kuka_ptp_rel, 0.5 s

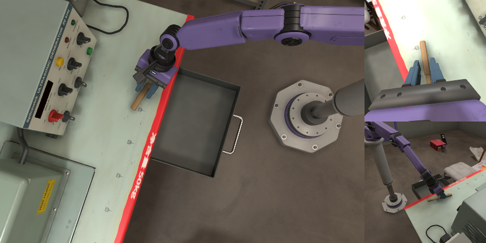R joints -10 -3 91 31 40 42 88, 706 243 142, 25 49 -83, 96 -25 14, 27. Camera 543 398 1056, 4 -11 -99, -95 -30 0

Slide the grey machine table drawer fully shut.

PTP_REL {A1 1.16, A2 -1.08, A3 -6.43, A4 9.78, A5 2.62, A6 -2.46, A7 -3.50}
GRIP(27.7)
